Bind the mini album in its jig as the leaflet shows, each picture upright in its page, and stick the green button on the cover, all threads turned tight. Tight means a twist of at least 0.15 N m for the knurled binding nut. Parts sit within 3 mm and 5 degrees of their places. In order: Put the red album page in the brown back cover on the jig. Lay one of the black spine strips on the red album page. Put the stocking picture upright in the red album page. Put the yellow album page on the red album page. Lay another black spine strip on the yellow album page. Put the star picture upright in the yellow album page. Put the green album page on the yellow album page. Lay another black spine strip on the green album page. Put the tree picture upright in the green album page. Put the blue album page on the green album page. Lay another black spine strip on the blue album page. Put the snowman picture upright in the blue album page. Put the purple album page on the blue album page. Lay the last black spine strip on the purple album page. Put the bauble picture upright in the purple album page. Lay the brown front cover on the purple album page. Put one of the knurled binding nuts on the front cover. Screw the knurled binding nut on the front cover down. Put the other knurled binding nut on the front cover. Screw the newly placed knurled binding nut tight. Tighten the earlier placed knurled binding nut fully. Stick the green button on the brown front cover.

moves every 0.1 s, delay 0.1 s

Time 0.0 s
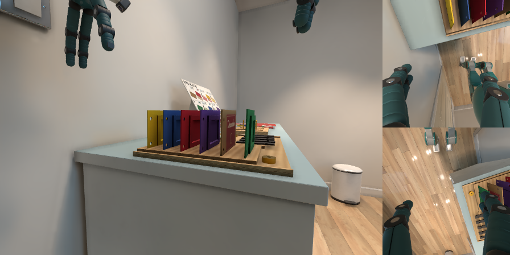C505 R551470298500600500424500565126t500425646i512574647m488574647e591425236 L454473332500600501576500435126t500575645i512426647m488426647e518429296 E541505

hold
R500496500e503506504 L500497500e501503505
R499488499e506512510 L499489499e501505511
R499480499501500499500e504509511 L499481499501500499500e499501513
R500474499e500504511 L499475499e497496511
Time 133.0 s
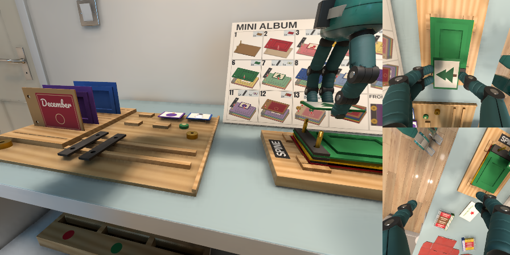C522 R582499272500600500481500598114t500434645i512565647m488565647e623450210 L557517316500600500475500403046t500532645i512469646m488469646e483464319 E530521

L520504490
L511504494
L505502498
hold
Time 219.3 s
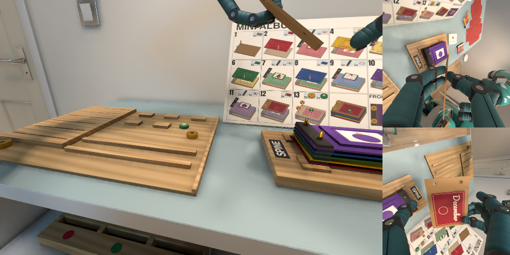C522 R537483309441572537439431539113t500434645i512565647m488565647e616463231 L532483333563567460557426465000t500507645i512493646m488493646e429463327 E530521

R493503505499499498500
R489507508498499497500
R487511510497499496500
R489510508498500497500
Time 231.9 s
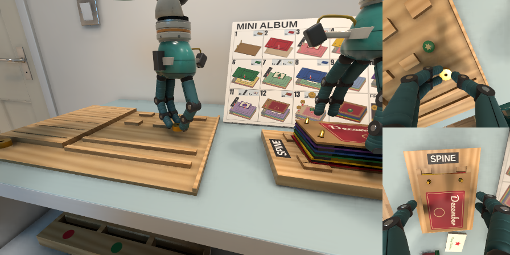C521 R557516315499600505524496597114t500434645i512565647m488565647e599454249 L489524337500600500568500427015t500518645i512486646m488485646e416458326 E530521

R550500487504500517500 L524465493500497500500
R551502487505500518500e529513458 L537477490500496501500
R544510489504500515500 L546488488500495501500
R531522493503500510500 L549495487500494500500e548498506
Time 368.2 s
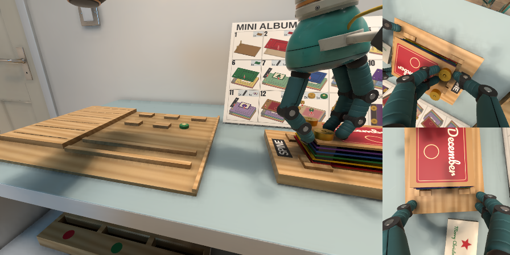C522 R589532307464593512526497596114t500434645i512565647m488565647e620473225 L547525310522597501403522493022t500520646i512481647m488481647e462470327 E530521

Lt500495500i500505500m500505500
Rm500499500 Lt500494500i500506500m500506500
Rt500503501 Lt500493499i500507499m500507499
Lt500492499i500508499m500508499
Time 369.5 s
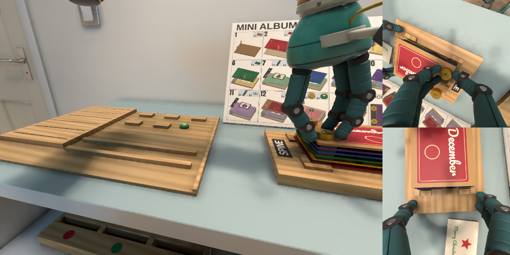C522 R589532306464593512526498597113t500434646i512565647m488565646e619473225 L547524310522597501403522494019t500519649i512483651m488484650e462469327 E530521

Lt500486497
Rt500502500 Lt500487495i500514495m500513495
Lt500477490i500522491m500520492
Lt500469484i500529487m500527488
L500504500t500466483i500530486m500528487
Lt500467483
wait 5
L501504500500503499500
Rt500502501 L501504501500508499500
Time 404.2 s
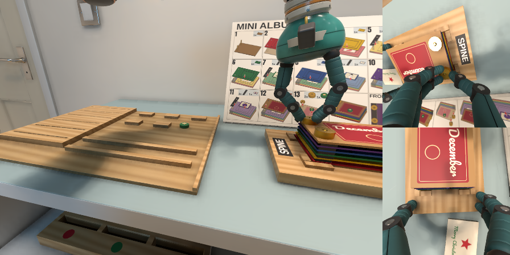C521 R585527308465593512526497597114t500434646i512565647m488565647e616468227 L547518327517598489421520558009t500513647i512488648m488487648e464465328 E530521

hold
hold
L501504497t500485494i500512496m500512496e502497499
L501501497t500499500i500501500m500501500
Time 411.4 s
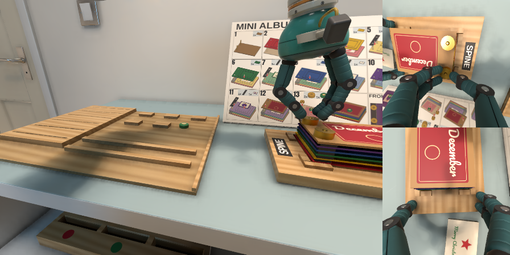C522 R589532306464593512526497597114t500434645i512565647m488565647e620473225 L551522324518598495405519526024t500521645i512480646m488481646e467468326 E530521

L500502500500492500500t500504500i500497500
L500502500500489500500t500499500
Rt500502501 L501502500499486500500e500496500
L501503500499485500500
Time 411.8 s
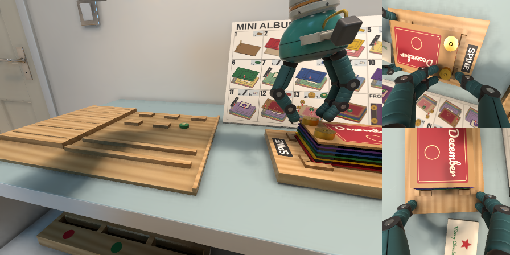C522 R589532306464593512526497597114t500434645i512565647m488565647e620473225 L551523324519598498402519510030t500525645i512477647m488478647e466467326 E530521

L500503499500486500500
L500503499500487500500
L500502500500491500500
L500501500500495501500
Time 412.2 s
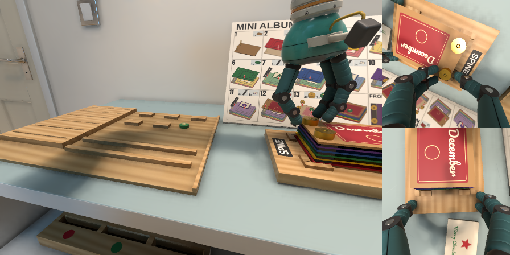C522 R589532306464593512526497597114t500434645i512565647m488565647e620473225 L551524324519598501402519493029t500524646i512477647m488478647e466467326 E530521

L500501500500497501500
hold
hold
L502503501
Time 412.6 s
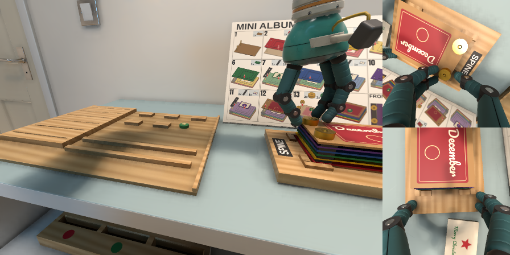C522 R589532306464593512526497597114t500434645i512565647m488565647e620473225 L551524324518598502402518490029t500524646i512477647m488478647e467467326 E530521

L502505502
hold
hold
L501501500
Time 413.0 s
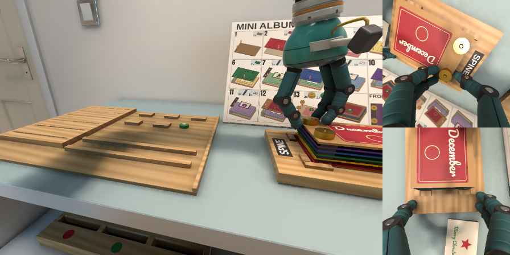C522 R589532306464593512526497597114t500434645i512565647m488565647e620473225 L552525324518598502402518490029t500524646i512477646m488478647e467467326 E530521

hold
Lt500496500i500504500m500504500
Lt500495500m500505500
Lt500495500i500505500
Lt500495500i500505500m500505500
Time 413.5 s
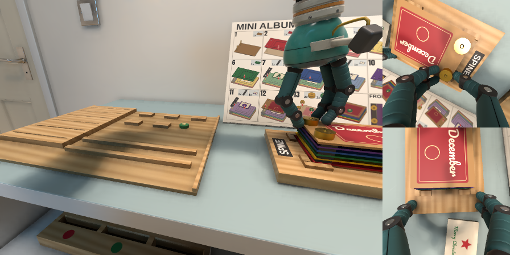C522 R589532306464593512526497597114t500434645i512565647m488565647e620473225 L552525324518598502402518490024t500521646i512480647m488480647e467467326 E530521

Lt500494500i500505500m500505500
Lt500494500i500505500m500505500
Lt500494500i500506500m500506500
L501503500t500493499i500508499m500507499
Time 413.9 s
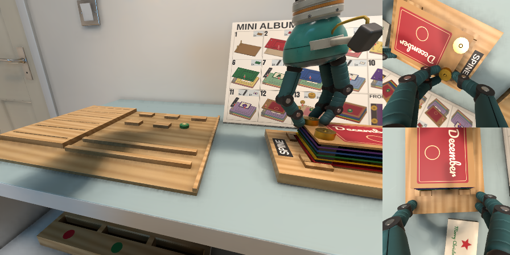C521 R585527308464593512525497597114t500434646i512565647m488565647e616468227 L548519326518598502402518490020t500519647i512481648m488483648e463462328 E530521

Lt500492499i500509499m500508499
Rt500502501 Lt500490498i500509498m500508498
Li500510498m500509498
Lt500489498i500511498m500510498
hold
Lt500488498i500512498m500510498
Lt500487497i500513497m500511497
Lt500486497m500512497
Lt500489496i500510496m500508497
Rt500502500 Lt500481493i500516494m500514495
Lt500473488i500523491m500521491
Lt500468484i500527488m500525488
hold
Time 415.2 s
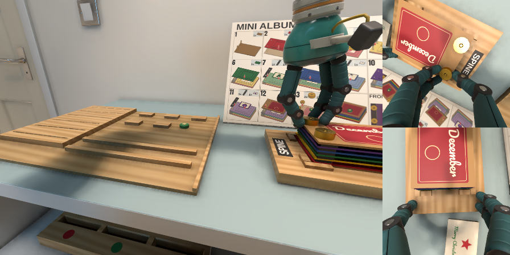C522 R589532306464593512526497597114t500434645i512565647m488565647e620473225 L552524324518598502402518490018t500519648i512482650m488485649e467467326 E530521

Lm500525489
hold
Lt500488497i500512497m500510498
Lt500487497i500513497m500511497
hold
Lt500486497i500514497m500511497
L501505499499501500500t500483493i500516494m500514494
L501504499499507500500t500475488i500522490m500521491
Rt500502501 L501504500500513500500t500468484i500528488m500526488
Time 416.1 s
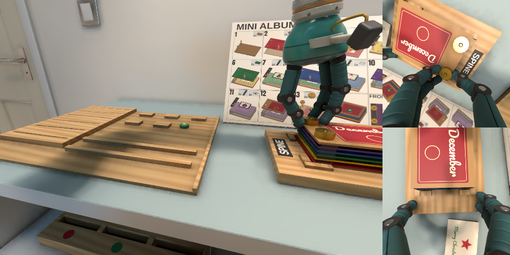C521 R585527308464593512525497597114t500434645i512565647m488565647e616468227 L548519326518598502402518492019t500519649i512482650m488485650e463462328 E530521

L500503499500516500500i500528488
L500503499500515500500
L500503499500510500500
hold
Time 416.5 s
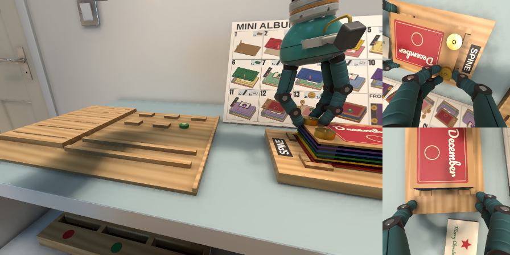C522 R589532306464593512526497597114t500433645i512565647m488565647e620473225 L552524325518598498402518511017t500518648i512482650m488487649e467468326 E530521

hold
L500503499500508500500
L501502499500514500500
L501502499500516500500
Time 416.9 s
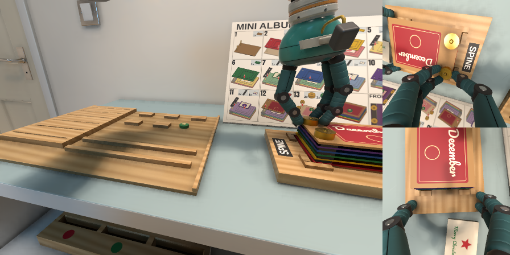C522 R589532306464593512526497597114t500434645i512565647m488565647e620473225 L552524325518598496404518519017t500518648i512482650m488487649e467468326 E530521

L500502499500516500500
L500502498501511500500
hold
hold
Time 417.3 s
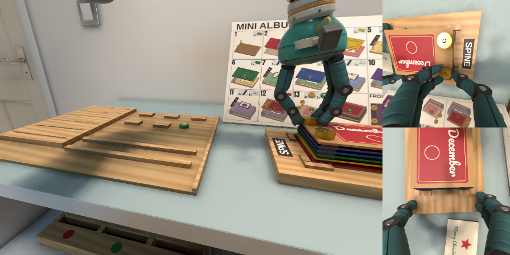C522 R589532306464593512526497597114t500433645i512565647m488565647e620473225 L552524325517598494408518534017t500518648i512482650m488487649e468469326 E530521

L501503498500507500500
L501503498500513500500
L500503498500515500500
L500503498500515500500e502499499
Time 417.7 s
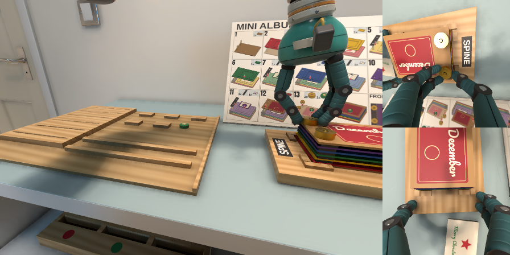C522 R589532306464593512526497597114t500433645i512565647m488565647e620473225 L552524325517598492412518544016t500518648i512482650m488488649e468469326 E530521

Rt500503501 L500503497500510500500
hold
hold
L500501497i500528488
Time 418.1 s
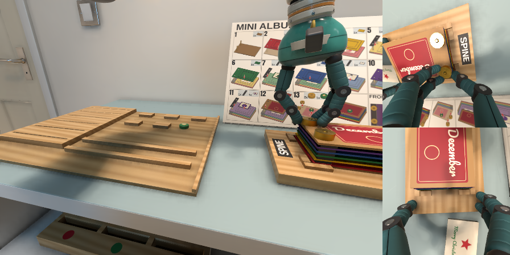C522 R589532306464593512526497597114t500433645i512565647m488565647e619473225 L552524325516598491417518553015t500517648i512481650m488489648e469469325 E530521

L500500497t500478490i500521491m500514493
L500500497t500494495i500507495m500499497
L500500497499501500500t500505497i500497496m500489498
L500500497499500500500t500507499i500497497m500488499
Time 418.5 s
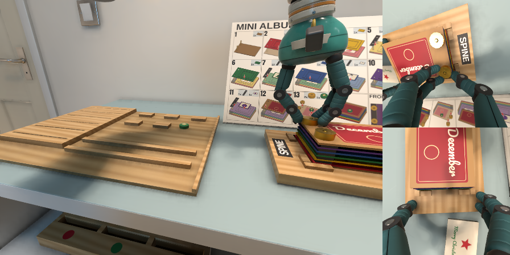C522 R589532306464593512526497597114t500433645i512565647m488565647e620473225 L552524325515598491417518553017t500517645i512479648m488488646e469468325 E530521

L500500498499497499500
L500500498499493499500
Rt500503501 L500501500500490500500t500501500
L501501499500488500500m500499500
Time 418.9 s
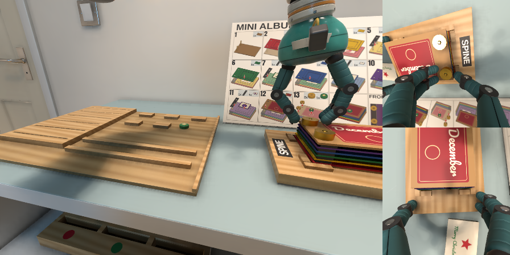C522 R589532306464593512526497597114t500434646i512565647m488565647e620473225 L552524325516598492413518545029t500524646i512478647m488478647e468469326 E530521

L500501499500486499500
L500501499499485499500
L500500500499486500500
L500500500500486500500
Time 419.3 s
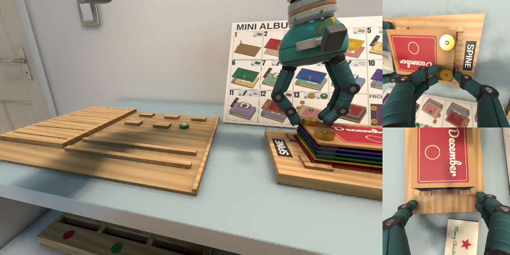C522 R589532306464593512526497597114t500434646i512565647m488565647e620473225 L552524324518598495405519525029t500523646i512477647m488477647e467469326 E530521

L500501500500485500500
L500501499499485499500
L500501499500486499500e498496501
L500501499500487500500
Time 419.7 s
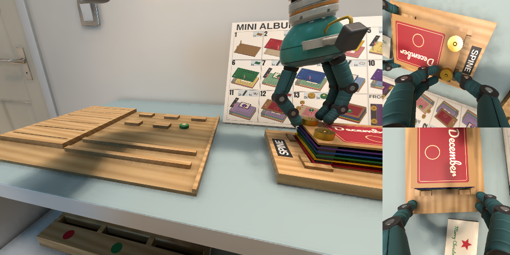C522 R589532306464593512526497597114t500434646i512565647m488565647e620473225 L552524324520598500402520503029t500523646i512477647m488477647e466468326 E530521

L500500499499489500500
L500501500499492500500
L500501500500495500500
hold
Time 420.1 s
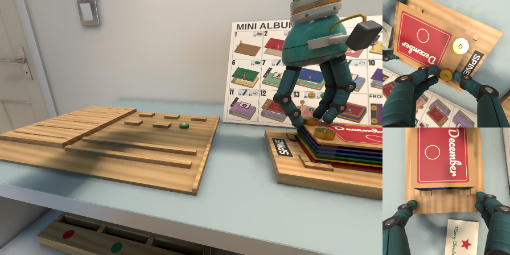C522 R589532306464593512526497597114t500434646i512565647m488565647e620473225 L552524324520598502402520490029t500523646i512477647m488477647e466467326 E530521

hold
L501500501500500500500
hold
hold
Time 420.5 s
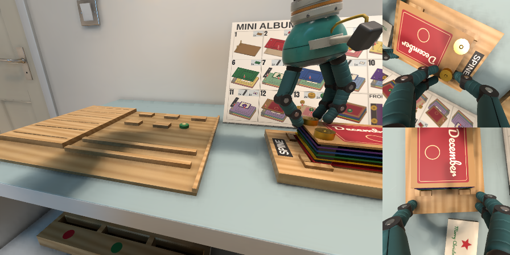C522 R589532306464593512526497597114t500434645i512565647m488565647e620473225 L552524324520598502403520490029t500523646i512477647m488477647e466467326 E530521

Rt500502500 L500501500
hold
hold
hold
L500500500
hold
Rt500503501
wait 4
L500502500
L500503500
L500503500
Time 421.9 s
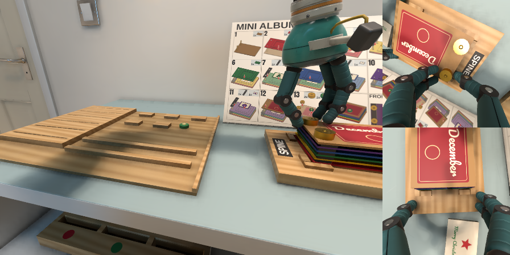C522 R589532306464593512526497597114t500434645i512565647m488565647e620473225 L552525324520598502403520490029t500523646i512477647m488477647e466467326 E530521

Rt500503502
hold
hold
R500505500t500503501
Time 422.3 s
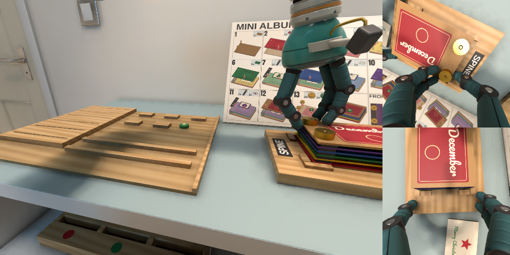C522 R589532306464593512526497597114t500434646i512565647m488565647e620473225 L551525324520598502403520490029t500523646i512477647m488477647e466468326 E530521

Lt500495500i500505500m500505500
hold
Rt500503500 Lt500495500i500505500m500505500
Lt500495500i500505500m500505500
Lt500495500i500505500m500505500
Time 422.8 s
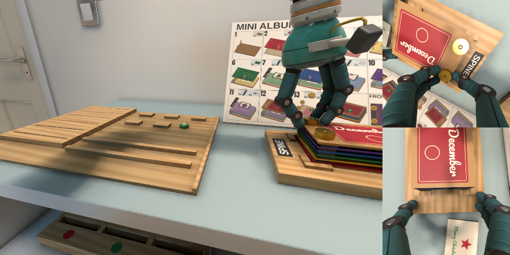C522 R589532307464593512526497597114t500434646i512565647m488565647e620473225 L551525324520598502402520490020t500519646i512482647m488482647e466468326 E530521

Lt500495500i500506500m500506500
Lt500494500i500507500m500506500
L501504501i500507499m500507499
Lt500494500i500507499m500508499
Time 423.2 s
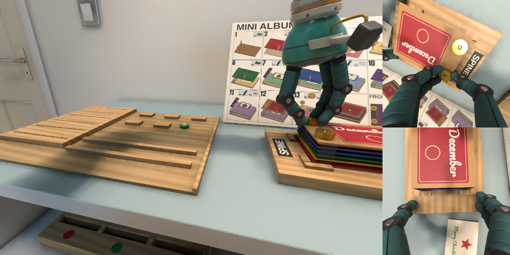C521 R585527308464593512525497597114t500434645i512565647m488565647e616468227 L548519325520598502403520490013t500515646i512487648m488484648e462462328 E530521

Lt500499499i500507499m500504499
Lt500496498i500503499
Lt500487494i500508496m500511496
Lt500479490i500513493m500516493
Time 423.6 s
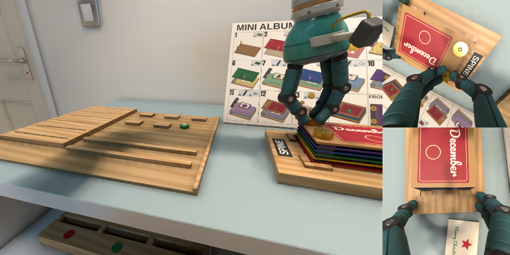C521 R585527308464593512525497597113t500434645i512565647m488565647e616468227 L548518325521598503403521490008t500515646i512493647m488486647e462462328 E530521

Rt500502501 Lt500476488i500515492m500520492
Lt500478489m500521491
Lm500520491
Lt500483493i500511495m500518493
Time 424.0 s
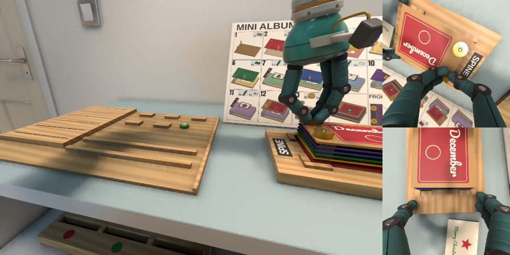C521 R585527308464593512525497597113t500434646i512565647m488565647e616468227 L548518325520598502403521490003t500510644i512495645m488485647e462462328 E530521

Lt500488495i500508496m500515494
Lt500490497i500506498m500512496
hold
Lt500489496i500507497m500514495
L502508503500502500500t500491497i500505497m500512496
L502508504500509500500t500495499i500502499m500509497
Rt500501501 L502507504500514501500
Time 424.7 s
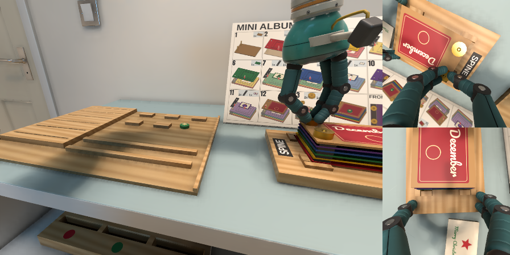C521 R585527308464593512525497597113t500434646i512565647m488565647e616468227 L547518325521598501402521495004t500510644i512494646m488484648e462462328 E530521

L502508504500516501500
Rt500501500 L502508504500514500500
L502508504500508500500t500495499m500508498
Lt500495498m500508497
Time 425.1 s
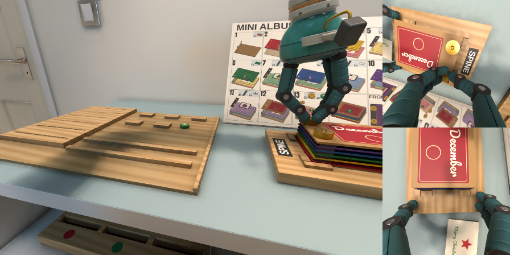C521 R585527309464593512525497597113t500434646i512565647m488565647e616468227 L547518325520598497403520513003t500511645i512496645m488485647e462463328 E530521

Lt500494498m500509497
Lt500493498i500501499
hold
Rt500500501 Lt500492497i500502499m500511497
L502507503m500510496
L502503502t500499499i500494501m500504498
L502501501t500509501i500484502m500496499
Rt500501500 L502500501t500514502i500481502m500493499
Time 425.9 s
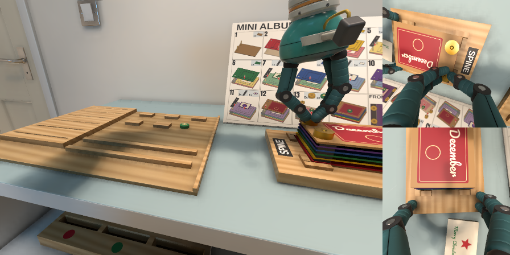C521 R585527309464593512525497597114t500433646i512565647m488565647e616468227 L547518325520598497403520513003t500510644i512495645m488485647e462463328 E530521

L501501501t500514502m500492500
L500502501500498500500t500511501i500492501
L500501501500495500500t500503500
L500502501500492500500
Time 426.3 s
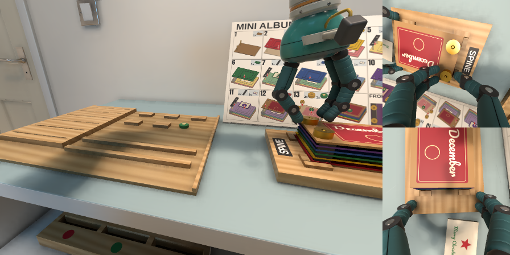C522 R589532307464593512526497597114t500433645i512565647m488565647e620473225 L551523323520598498403520511030t500525645i512478647m488478647e466468326 E530521

L501503502500489500500t500498500
Rt500502500 L501503502500488500500
L501502501500489500500
L500502501500493500500e500497500
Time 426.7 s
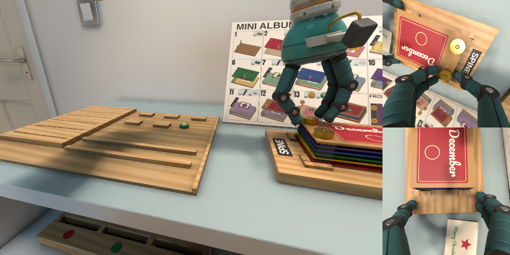C522 R589532307464593512526497597115t500433645i512565647m488565647e620473225 L552523324520598501402520496029t500524645i512478647m488477647e466468326 E530521

L500502501500496500500
hold
Rt500503501
hold
